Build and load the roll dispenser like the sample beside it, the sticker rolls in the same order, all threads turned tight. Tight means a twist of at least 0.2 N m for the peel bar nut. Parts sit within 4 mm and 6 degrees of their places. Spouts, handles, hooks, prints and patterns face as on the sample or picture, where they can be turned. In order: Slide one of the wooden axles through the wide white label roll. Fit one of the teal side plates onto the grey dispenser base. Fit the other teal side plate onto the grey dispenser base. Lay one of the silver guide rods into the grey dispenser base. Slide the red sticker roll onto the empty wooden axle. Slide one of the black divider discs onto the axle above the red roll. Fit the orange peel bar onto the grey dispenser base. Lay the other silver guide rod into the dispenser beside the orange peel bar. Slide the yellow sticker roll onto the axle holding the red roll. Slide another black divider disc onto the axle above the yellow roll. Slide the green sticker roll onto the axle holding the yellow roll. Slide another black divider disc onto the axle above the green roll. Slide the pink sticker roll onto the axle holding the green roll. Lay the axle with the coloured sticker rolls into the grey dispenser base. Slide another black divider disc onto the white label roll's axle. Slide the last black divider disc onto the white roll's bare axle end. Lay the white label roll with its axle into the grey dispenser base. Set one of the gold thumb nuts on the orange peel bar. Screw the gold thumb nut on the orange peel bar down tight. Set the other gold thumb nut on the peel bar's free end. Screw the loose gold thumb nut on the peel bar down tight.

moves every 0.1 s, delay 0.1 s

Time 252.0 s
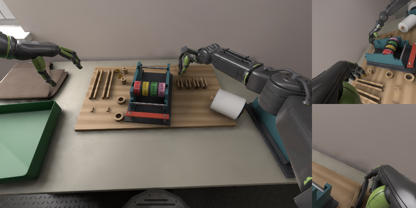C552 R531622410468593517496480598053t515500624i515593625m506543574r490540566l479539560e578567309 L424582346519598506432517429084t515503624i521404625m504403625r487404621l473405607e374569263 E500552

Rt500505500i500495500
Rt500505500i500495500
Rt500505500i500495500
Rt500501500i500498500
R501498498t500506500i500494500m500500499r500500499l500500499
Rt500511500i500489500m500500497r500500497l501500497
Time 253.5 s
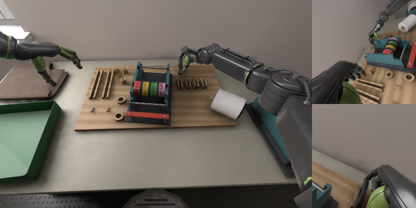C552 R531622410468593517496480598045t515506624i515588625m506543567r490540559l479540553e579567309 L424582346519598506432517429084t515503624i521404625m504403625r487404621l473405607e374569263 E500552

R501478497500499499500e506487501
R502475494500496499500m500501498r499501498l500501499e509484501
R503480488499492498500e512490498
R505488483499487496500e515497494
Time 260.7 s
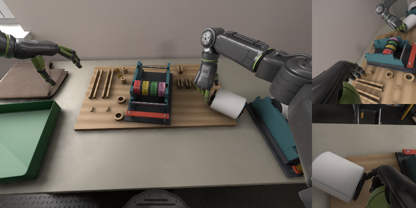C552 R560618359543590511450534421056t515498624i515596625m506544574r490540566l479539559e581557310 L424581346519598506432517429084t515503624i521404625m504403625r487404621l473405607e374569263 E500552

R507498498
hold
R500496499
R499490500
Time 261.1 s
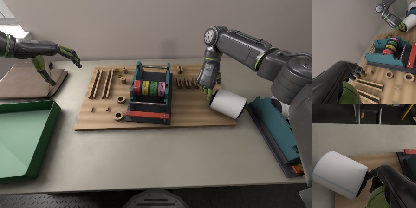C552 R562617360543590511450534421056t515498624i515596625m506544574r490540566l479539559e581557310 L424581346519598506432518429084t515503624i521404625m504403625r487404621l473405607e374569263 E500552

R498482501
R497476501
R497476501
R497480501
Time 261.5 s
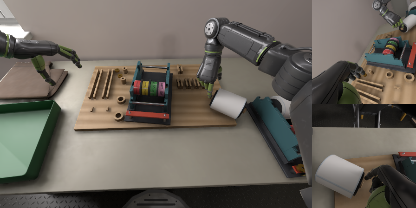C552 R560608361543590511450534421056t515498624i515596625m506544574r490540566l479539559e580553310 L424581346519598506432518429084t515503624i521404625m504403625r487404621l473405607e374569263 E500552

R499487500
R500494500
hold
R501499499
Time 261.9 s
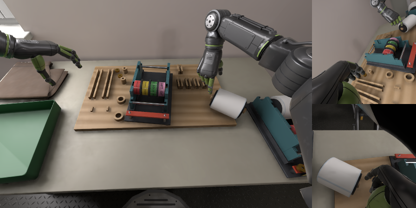C552 R560605361543590511450534421056t515498624i515596625m506544574r490540566l479539559e579551311 L424581346519598506432517429084t515503624i521404625m504403625r487404621l473405607e374569263 E500552

hold
Rm500500501
Rt500498500i502503500m499501511r500499505l500500501
Rt500494500i504507500m498511533r499502526l501498514
Rt501491499i505507500m498541547r496529551l499509538
Rt501492499i504506499m499554538r498556549l493541547
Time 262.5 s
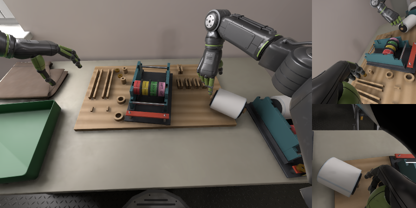C552 R560605361543590511450534421072t515492624i518603625m504555609r489542595l480537577e579551311 L424581346519598506432518429084t515503624i521404625m504403625r487404621l473405607e374569263 E500552

Rm500544517r499558527l491562529
Rm500523501r500540505l494551506
Rm500513499r500518498l499525494
Rr500508499l501510495
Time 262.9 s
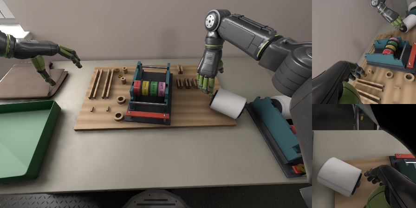C552 R560605361543590511450534421096t516488623i521605624m504602625r487603622l472597606e579551311 L424581346519598506432517429084t515503624i521404625m504403625r487404621l473405607e374569263 E500552

Rl500506497
Rl499506497
R504495496501499502500l500503498
R509489490503498506500l500502499e524492491 Le501502501
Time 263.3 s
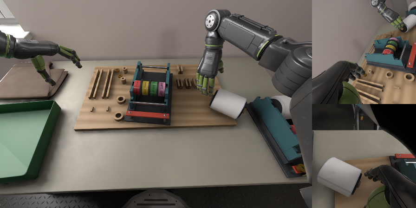C552 R560605361543590511450534420096t516488623i521605624m504606625r488606622l472603603e579551311 L424581346519598506432517429084t515503624i521404625m504403625r487404621l473405607e374569263 E500552

R515484483504497510500
R521481477505496513500
R524487474505495515500
R524499474505495516500
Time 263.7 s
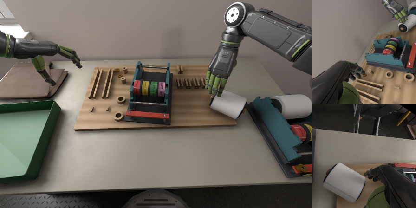C552 R566599354527594520449531420096t516488623i521605624m504606625r488606622l472604602e595548304 L424581346519598506432517429084t515503624i521404625m504403625r487404621l473405607e374569263 E500552

R522509476505496515500
R518512481504497512500
R512509487502498508500
R505504494501499503500
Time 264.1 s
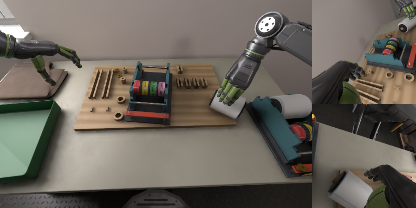C552 R574602345507596527448526419096t516488623i521605624m504606625r488606622l472604602e612552290 L424581346519598506432517429084t515503624i521404625m504403625r487404621l473405607e374569264 E500552

hold
hold
hold
hold
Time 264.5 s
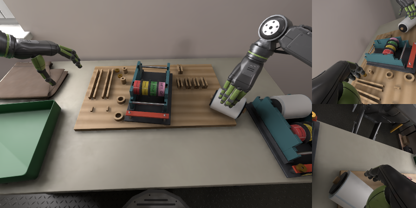C552 R574603345506596527448526419096t516488623i521605624m504606625r488606622l472604602e614553288 L424581346519598506432517429084t515503624i521404625m504403625r487404621l473405607e374569264 E500552

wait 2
R500500500
hold
R500499499
hold
R500500499
R500507499
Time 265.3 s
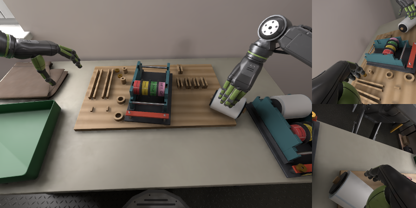C552 R574603345506596527448526419096t516488623i521605624m504606625r488606622l472604602e614553288 L424581346519598506432517429084t515503624i521404625m504403625r487404621l473405607e374569263 E500552

R500514499
R500520498500499500500
R500523498
R500523499e499507500
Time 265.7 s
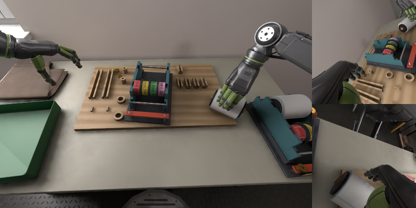C552 R574610345505596527448526418096t516488623i521605624m504606625r488606622l472604602e614557288 L424581346518598506432517429084t515503624i521404625m504403625r487404621l473405607e374569263 E500552

R501520499e499504501
R501515499 Le499497500
R500511499
R500505499
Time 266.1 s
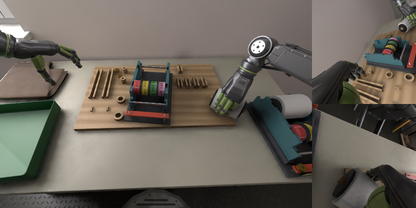C552 R574618345505596527449526418096t516488623i521605624m504606625r488606622l472604602e614558288 L424581346518598506432517429084t515503624i521404625m504403625r487404621l473405607e374568263 E500552

hold
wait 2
Rt499509501i500495501m500495500r500495500l500497502
hold
Rt500508501i500493501m500495500l500497502
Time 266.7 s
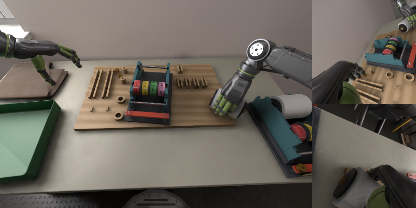C552 R574620345505596527449526418095t515492624i521602625m504604625r488603622l472603603e614559288 L424581346518598506432517429084t515503624i521404625m504403625r487404621l473405607e374568263 E500552

Rt500501501i500495500m500495500r500496499l500496502
Ri500497500m500495500
R500499499i500501500m500495500r500496500l500497501
Rt500501500m500495500r500494500
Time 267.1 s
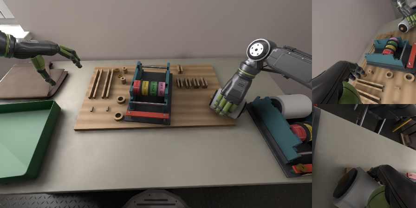C552 R574620345505596527449526418090t515492624i521598625m504598625r488598621l472598605e614559288 L424581346519598506432517429084t515503624i521404625m504403625r487404621l473405607e374568263 E500552

Rt500512502i500493501m500498500l500496502
Rt501525502i500485501m500494500r500497500
Rt501536501i500481501m500491500r500495501
Ri500483501
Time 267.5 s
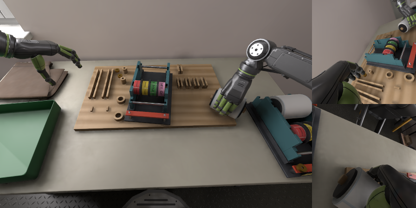C552 R574620345505596527449526418086t515495625i521596625m504597625r488596621l472594607e614559288 L424581346519598506432517429084t515503624i521404625m504403625r487404621l473405607e374569263 E500552

Rt500535500i500482501m500490500l501498501
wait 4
R500495499
R500486499
R498477500500502501500
R494471502501506501500
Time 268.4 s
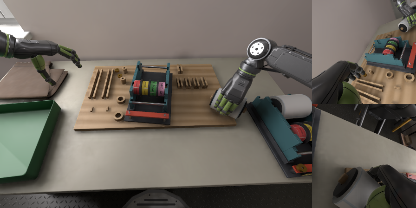C552 R574617344505596527448526418086t516496625i521597625m504597625r488596622l473593608e614557288 L424581346518598506432517429084t515503624i521404625m504403625r487404621l473405607e374568263 E500552

R488471504501510501500t498534500i500481501m500489500
R482477507501515502500
R479482509502518502500
R480484509502519502500
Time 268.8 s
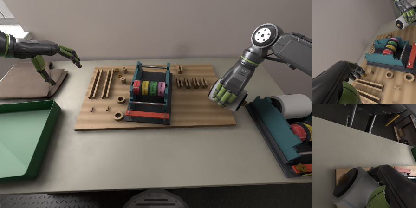C552 R569608347508596527436526427086t516496625i521597625m504597625r488596622l473593608e613555289 L424581346518598506432517429084t515503624i521404625m504403625r487404621l473405607e374568263 E500552

R479483509502519503500
R479483509502519503500
R480483509503518502500e497493503
R480484509503518502500e497492503
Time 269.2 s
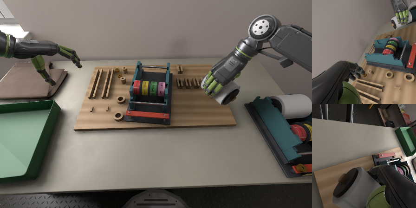C552 R559601352513596526416525452086t515496625i521597625m504597625r488596622l473593608e611553291 L424581346518598506432517429084t515503624i521404625m504403625r487404621l473405607e374568263 E500552

R479484509502519502500e495492505
R480484509502519502500
R480483509502519502500
R480484509502519502500
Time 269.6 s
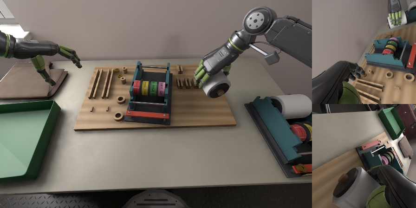C552 R552596355517595525406524475086t515496625i521597625m504597625r488596622l473593608e609551293 L424581346518598506432517429084t515503624i521404625m504403625r487404621l473405607e374568263 E500552

R480484509502518503500t497533500r501495500
R480485508502518503500
R480486509503519502500
R480488509503519502500
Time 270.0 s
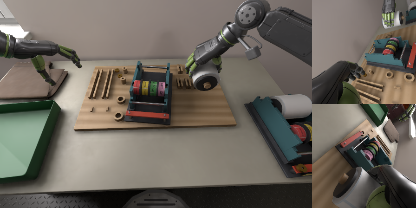C552 R542590360521595522402520506086t515496625i521597625m504597625r488596621l473593608e605548296 L424581346518598506432517429084t515503624i521404625m504403625r487404621l473405607e374568263 E500552

R480490509502519502500
R480491509502519502500e487491509
R480492509502518502500e486490509
R480493509502518502500e485492509
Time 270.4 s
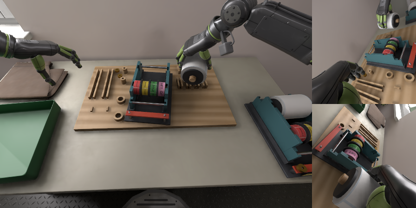C552 R534588364524595518407518531086t515496625i521596625m504597625r488596621l473593608e601545299 L424581346519598506432517429084t515503624i521404625m504403625r487404621l473405607e374568263 E500552

R481495509503519502500e483493510
R481496509502519502500
R481496509502519502500
R481498509502519502500
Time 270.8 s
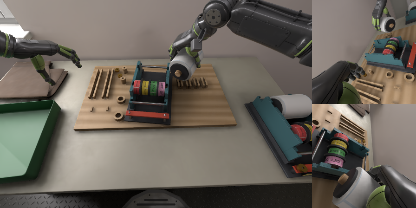C552 R526586368526596514418514556086t515496625i521596625m504597625r488596621l473593608e594542303 L424581346518598506432517429084t515503624i521404625m504403625r487404621l473405607e374568263 E500552

R481500509503519502500
R481500509503519502500
R480500509502519503500
R481500509502518503500
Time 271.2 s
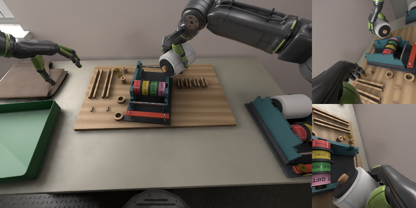C552 R516587373526596509440509580086t515496625i521596625m504597625r488596621l473593608e582541309 L424581346519598506432517429084t515503624i521404625m504403625r487404621l473405607e374568263 E500552

R481501509502518502500
R481501509502519501500
R481500509502519502500e466497507
R481500509503519502500e466498505
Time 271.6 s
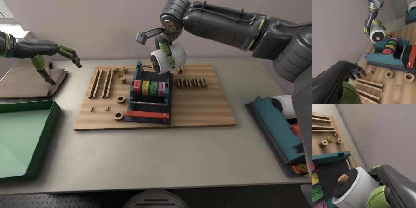C552 R507589378525597504465506593086t515496625i521596625m504597625r488596621l473593608e568540312 L424581346519598506432517429084t515503624i521404625m504403625r487404621l473405607e374568263 E500552

R481500509503519502500e465501503
R481501508502518502500e460502503
R482501508502518502500
R482500509502518502500
